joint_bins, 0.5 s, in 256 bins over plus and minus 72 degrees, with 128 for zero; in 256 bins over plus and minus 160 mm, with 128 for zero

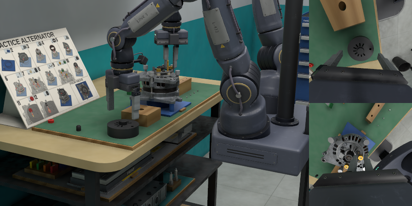R joints -49 27 -17 98 -10 67 86, 393 -18 167, 0 0 -100, -75 -66 -1, 20. L joints 14 13 3 111 -25 54 -107, 389 317 86, 0 0 -100, -94 35 0, 110. Torso joints 499. Base. Camera -387 1596 547, 44 -85 -28, -89 -46 1

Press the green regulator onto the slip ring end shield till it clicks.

142 134 132 108 127 139 94 79 128 128 128 128 128 128 128 254 128 128 128 128
